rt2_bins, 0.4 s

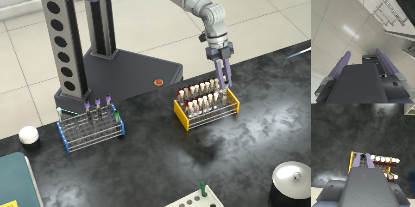R 689 -553 149, 32 -29 -90, -66 -75 0, 16. L 793 170 126, 0 0 -100, 0 -100 0, 80. Camera 930 -1725 1284, -27 64 -72, 93 36 -2

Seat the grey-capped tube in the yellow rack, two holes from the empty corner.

0 128 127 129 128 128 128 255 128 128 129 128 128 128 0
